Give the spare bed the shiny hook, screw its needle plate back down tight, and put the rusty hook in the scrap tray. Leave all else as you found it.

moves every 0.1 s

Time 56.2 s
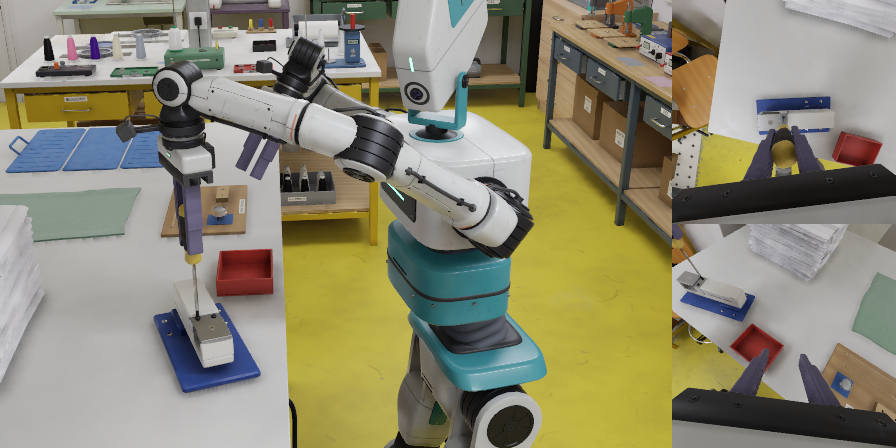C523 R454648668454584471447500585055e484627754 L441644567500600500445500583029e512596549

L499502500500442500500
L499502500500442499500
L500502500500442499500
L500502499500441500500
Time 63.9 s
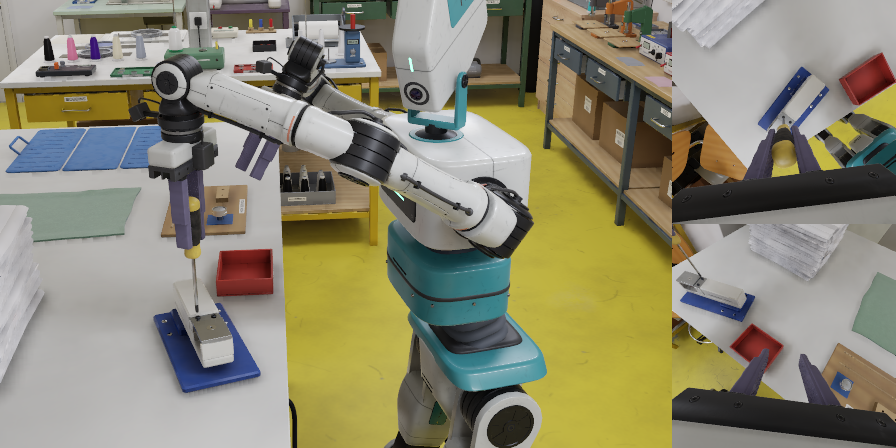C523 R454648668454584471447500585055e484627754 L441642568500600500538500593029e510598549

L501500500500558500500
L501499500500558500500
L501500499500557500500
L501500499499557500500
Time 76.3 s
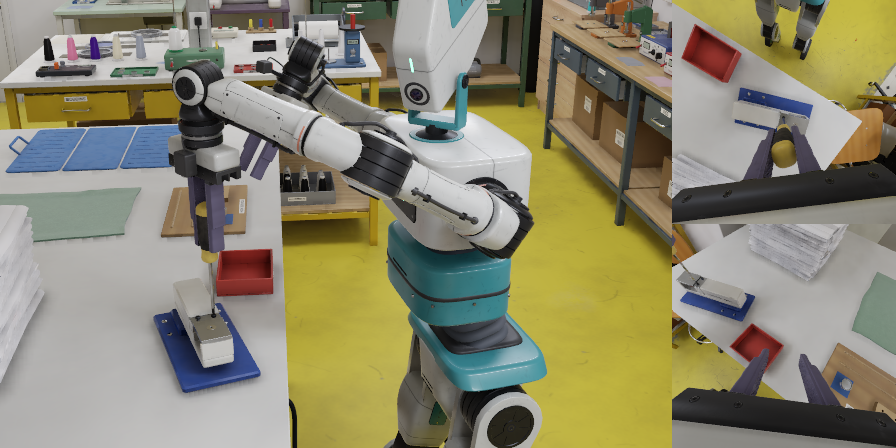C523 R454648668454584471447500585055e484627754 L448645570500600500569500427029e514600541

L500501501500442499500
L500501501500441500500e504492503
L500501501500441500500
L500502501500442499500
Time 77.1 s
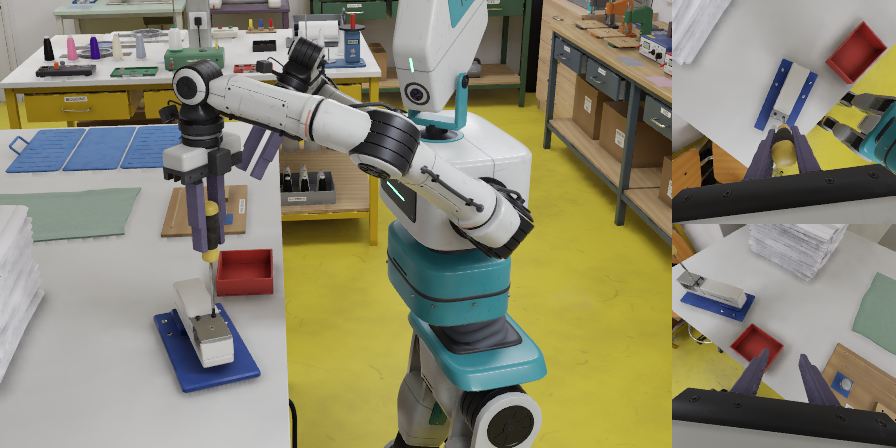C523 R454648668454584471447500585055e484627754 L448644570499600500549501587029e517593545

L499502500500442499500
L499502500500442499500
L500502499501441500500
L500502499501441500500
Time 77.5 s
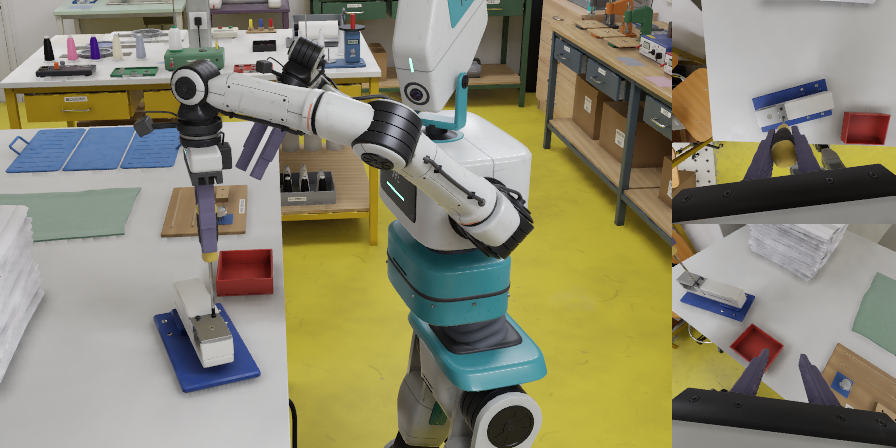C523 R454648668454584471447500585055e484627754 L448644570500600500475500597029e518591547

L500502500500442499500
L499502500500442499500
L500502500500442499500
L500502499500442500500e502497503
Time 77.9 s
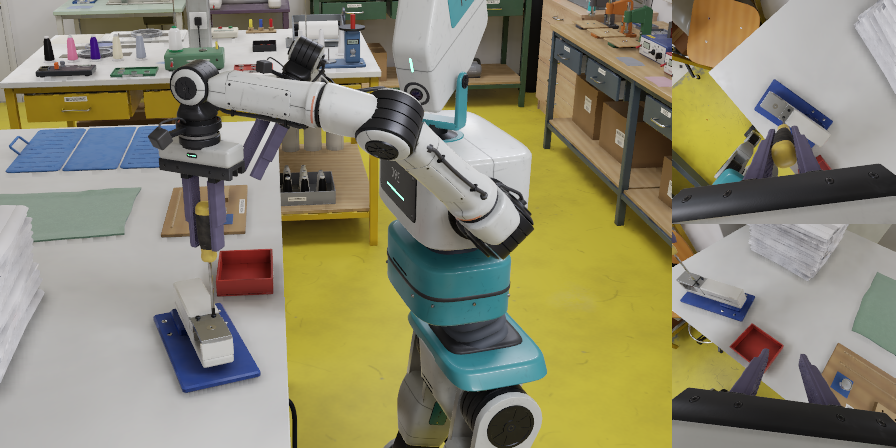C523 R454648668454584471447500585055e484627754 L448644570500600500405500532029e519588550

L500502500500442500500e500500499
L500502499501446499500
L500502499501466499500e500501499
L500502500500488500500
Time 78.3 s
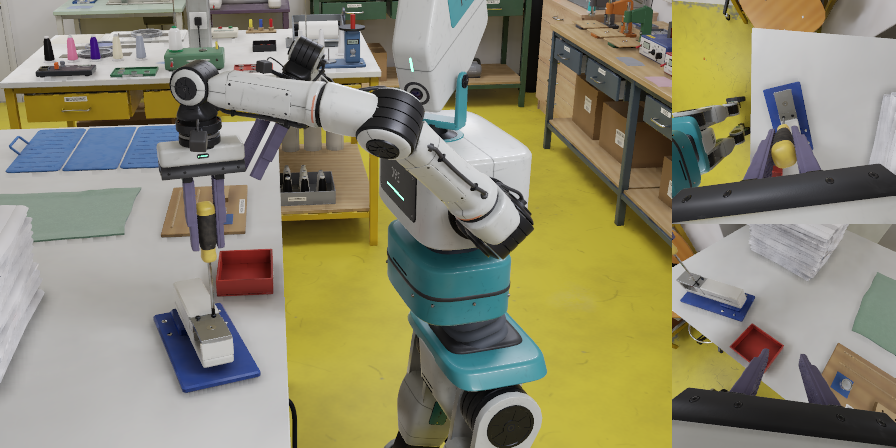C523 R454648668454584471447500585055e484627754 L448644569500600500404500471029e520588550

hold
hold
L500498500500504500500
L500494500500511500500
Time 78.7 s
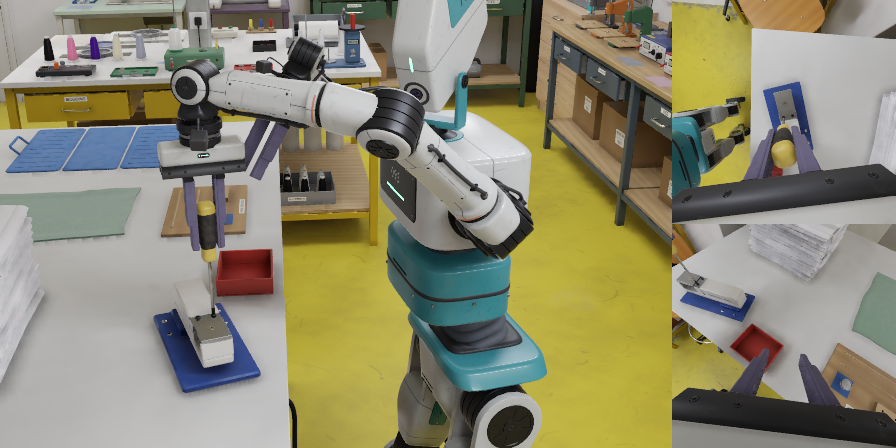C523 R454648668454584471447500585055e484627754 L448644569500600500403500474029e520588550

L500494500500530500500
L499497501500548500500
L499499501500556500500
L499500501500557500500
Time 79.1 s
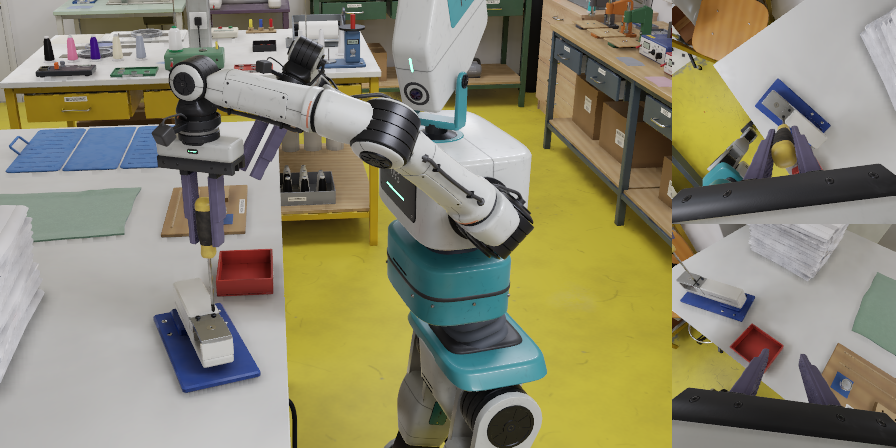C523 R454648668454584471447500585055e484627754 L447643570500600500410500543028e518590548

L500500501500557500500
L501500501500557500500
L501500501500557500500e498505496
L500500500500557501500
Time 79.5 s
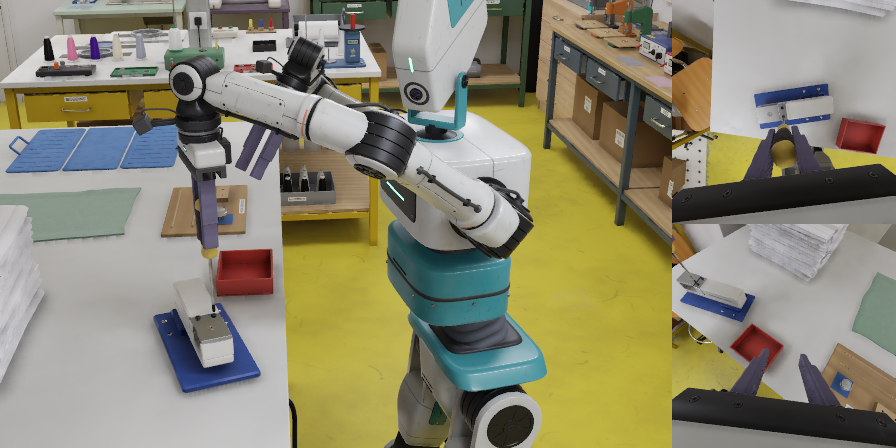C523 R454648668454584471447500585055e484627754 L448643570500600500463500593028e516594545

L500499500500557501500
L501500500500558500500
L501500501500558500500
L501500501500557500500
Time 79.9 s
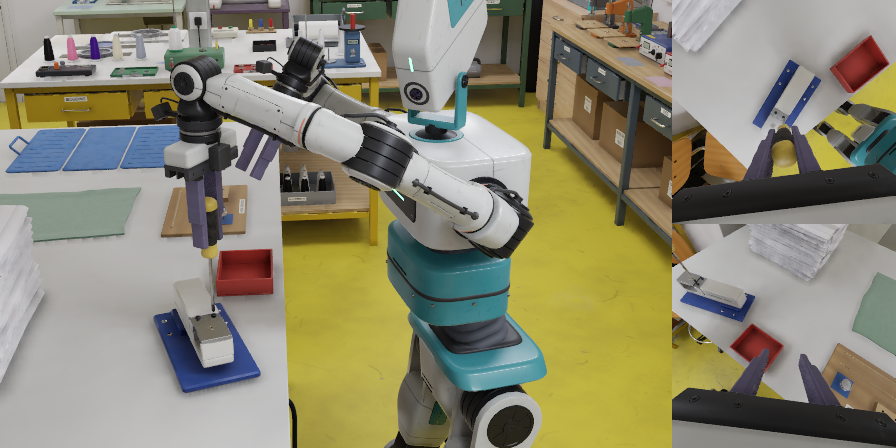C523 R454648668454584471447500585055e484627754 L448643570500600500557500582028e515597543

L501500500499557500500e498505498
L501500499499557500500
L501499500500557500500
L501500499500558500500e499503498
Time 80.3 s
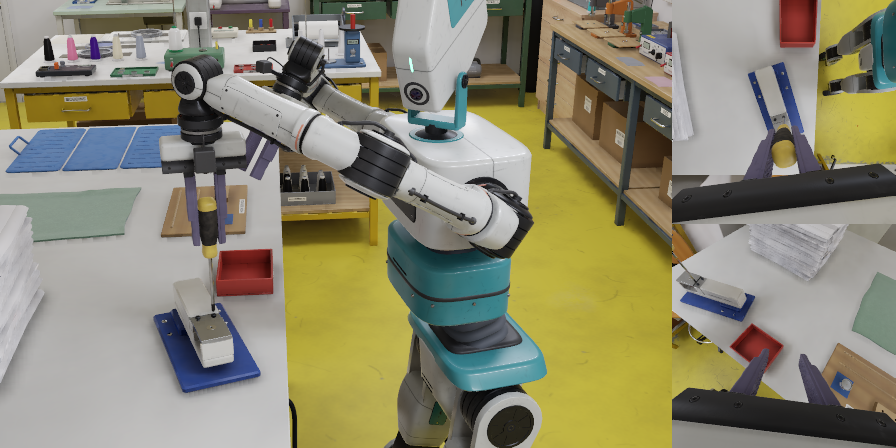C523 R454648668454584471447500585055e484627754 L448643570500600500599500511028e514600542

L501500499500558500500e501498501
L500499500499557500500
L500500500499557500500e499501500
L500501499499558500500e501498500
